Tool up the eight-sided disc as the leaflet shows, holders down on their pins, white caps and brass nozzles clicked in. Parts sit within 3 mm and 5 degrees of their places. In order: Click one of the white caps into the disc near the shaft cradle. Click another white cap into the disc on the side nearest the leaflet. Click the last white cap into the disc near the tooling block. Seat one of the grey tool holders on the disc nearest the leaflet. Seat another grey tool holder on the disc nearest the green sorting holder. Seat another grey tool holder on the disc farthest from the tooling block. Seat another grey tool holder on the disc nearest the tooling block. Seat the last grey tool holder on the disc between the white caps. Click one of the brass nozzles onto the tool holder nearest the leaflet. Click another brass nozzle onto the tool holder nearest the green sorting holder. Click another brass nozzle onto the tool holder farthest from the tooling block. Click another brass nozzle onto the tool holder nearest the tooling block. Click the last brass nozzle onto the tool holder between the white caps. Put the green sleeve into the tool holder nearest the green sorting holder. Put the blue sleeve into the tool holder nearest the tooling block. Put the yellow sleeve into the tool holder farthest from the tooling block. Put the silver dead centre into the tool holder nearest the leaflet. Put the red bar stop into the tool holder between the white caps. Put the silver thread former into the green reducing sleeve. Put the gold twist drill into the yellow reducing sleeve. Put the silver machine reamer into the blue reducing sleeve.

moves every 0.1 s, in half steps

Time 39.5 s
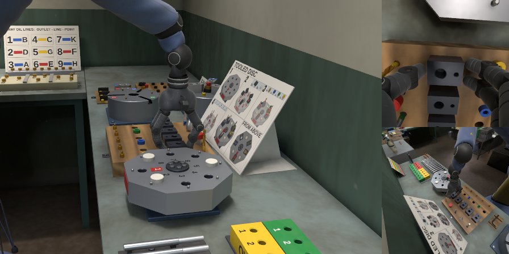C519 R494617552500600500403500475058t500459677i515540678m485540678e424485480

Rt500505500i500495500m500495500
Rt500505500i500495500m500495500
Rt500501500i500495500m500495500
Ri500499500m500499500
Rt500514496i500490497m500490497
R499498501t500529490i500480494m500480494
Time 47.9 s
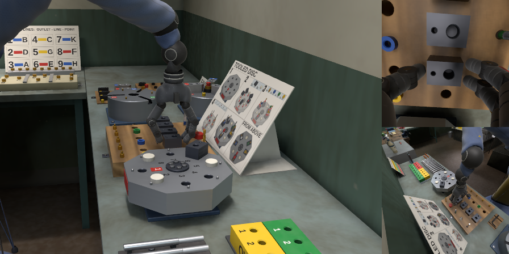C519 R490617567500600500597500525061t500457676i515541678m485541678e432492482

hold
hold
Rt500501500i500495500m500495500
R497496500t500499500i500495500m500495500
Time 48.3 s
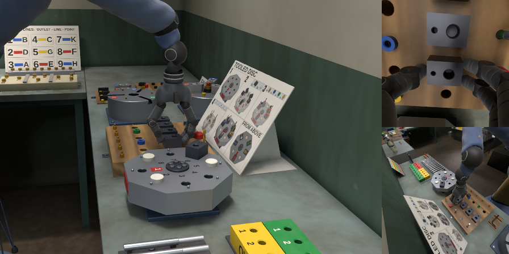C519 R490617567500600500597500525052t500461676i515535678m485535678e432492482

hold
Rt500507499i500496499m500496499
Rt500523494i500486496m500486496
Rt500536487i500476492m500476492
Rt500538485i500473491m500473491
R497488500t500538486i500471491m500471491
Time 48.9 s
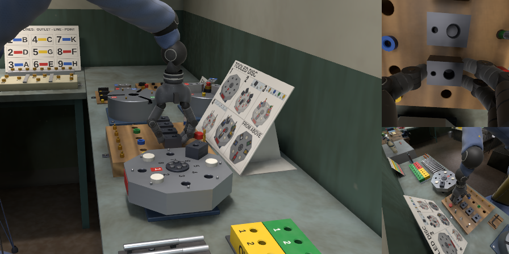C519 R490618567500600500597500525047t500464676i515534678m485533677e432492482

R497472500t500537486
R499452501
R499434501i500470490m500470490
R497418497500498500500
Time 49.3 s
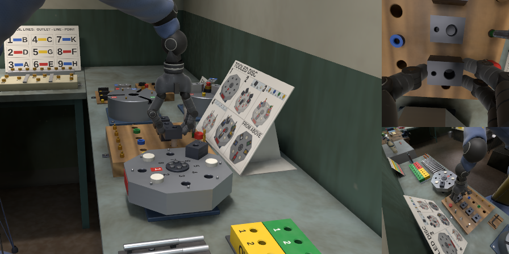C519 R490608567500600500597500526047t500464676i515534678m485534678e429488482

R499408493500494500500
R506406478499480501500e465456503
R514412457499462501500e458456499
R519422438499448499500e455464490
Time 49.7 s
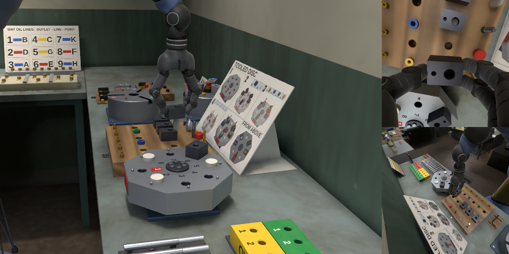C519 R493590560500600500590500544047t500464676i515534678m485534678e421479481

R522436424499438499500e458472487
R525450419500432500500e463474490
R525464419500428500500e468476495
R525474419499428499500e472478499
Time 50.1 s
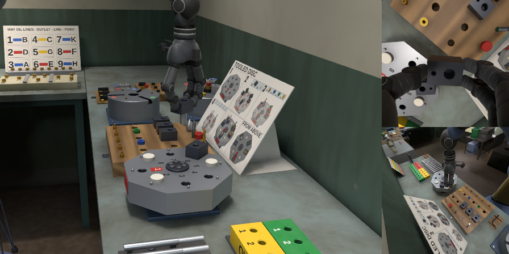C519 R498581543500600501557499582047t500464676i515534678m485534678e411474477

R524480417499430499500e477480502
R524484417499430499500e483480505
R524486417499430499500e486482508
R525492419499430499500e491484511
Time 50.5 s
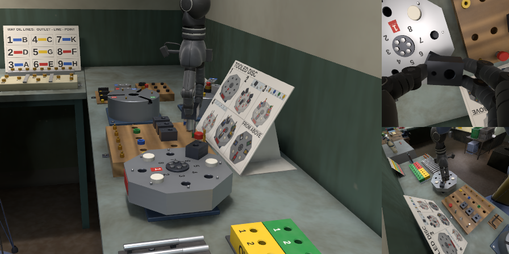C519 R504579525499600501508499600047t500464676i515534678m485534678e406469477

R525496419499430499500e494484514
R524500420499428499500e498486516
R524504417497430497500e504490516
R524506417499430499500e508492517
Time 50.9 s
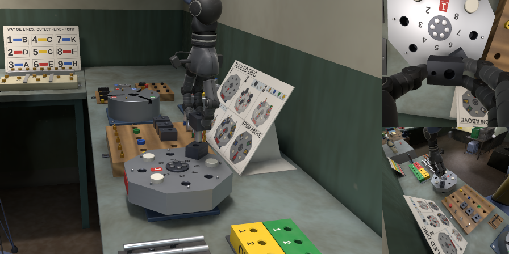C519 R510581507500600501457499590047t500464676i515534678m485534678e404466480

R524512417499430499500e514496517
R524520420500430497500e518502516
R522528421500434497500e524506513
R516534438499448499500
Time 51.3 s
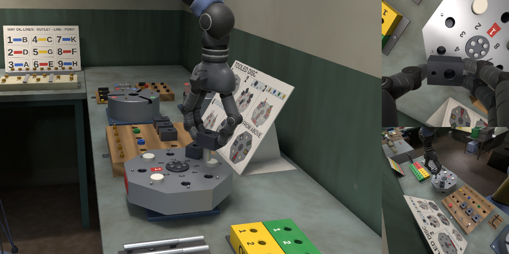C519 R516587490499600501419499559047t500464676i515534678m485534678e406465483

R507536466499470499500
R500526489499486499500
hold
R496494501
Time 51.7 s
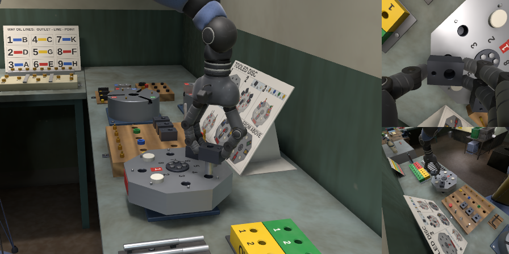C519 R517593487499600500414499550047t500464676i515534678m485534678e408467483

hold
hold
R499498501
R497500500
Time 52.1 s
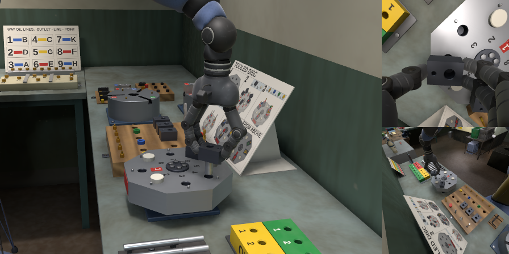C519 R517593487500600500414500551047t500464676i515534678m485534678e408467483

R497500500
R496500501
R496502501
R496506501
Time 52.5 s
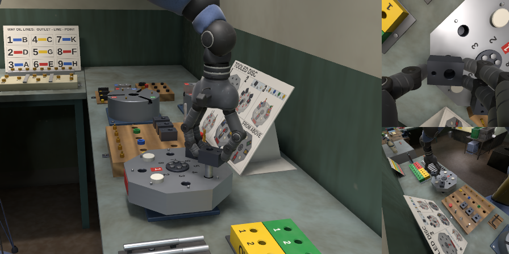C519 R517595487500600500414500551047t500464676i515534678m485534678e409468482

R499510501
R499516501
R497518500
R497516500
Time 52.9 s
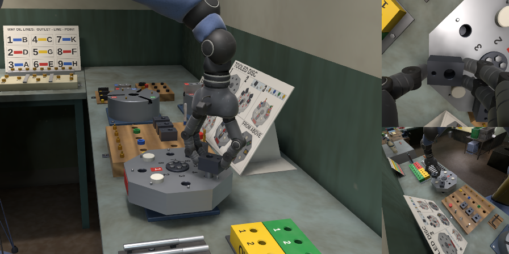C519 R517600487499600500414500551047t500464676i515534678m485534678e410470481

R496514501
R496512501
R497506500
R497502500
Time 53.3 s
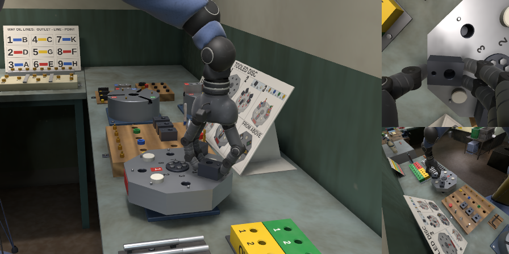C519 R517604487499600500414499551047t500464676i515534678m485534678e411472479

R496502501
R496502501
R497498500
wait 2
R497498500t500519495i500484496m500484496
R497496500t500500501i500499500m500499500
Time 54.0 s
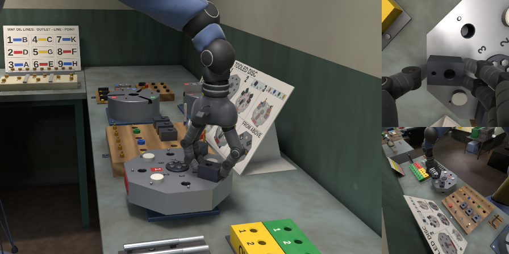C519 R517605487500600500414500551048t500464676i515534678m485534678e412473479

R497494500t500498500i500501500m500501500
R497490500t500498500i500503500m500503500
R499476501t500497499i500503500m500503500
R496460507t500496500i500506500m500506500
